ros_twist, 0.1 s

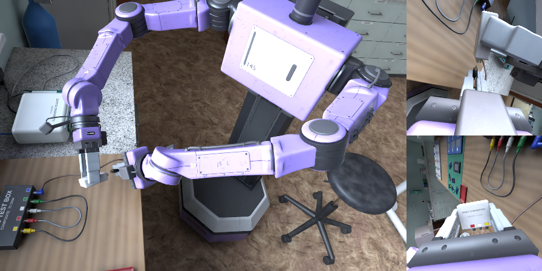R 669 -165 907, 48 65 -59, -10 -63 -77, 65. L 594 -145 884, 9 -69 -72, -30 -71 64, 10. Camera 853 205 1548, -59 -30 -75, -61 77 17

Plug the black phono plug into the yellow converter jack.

right_twist: {linear: {x: 0.000, y: 0.000, z: 0.000}, angular: {x: 0.00, y: 0.00, z: 0.00}}
right_gripper: {position: 0.055}
left_twist: {linear: {x: 0.028, y: -0.021, z: 0.008}, angular: {x: 0.07, y: 0.05, z: 0.17}}
left_gripper: {position: 0.000}
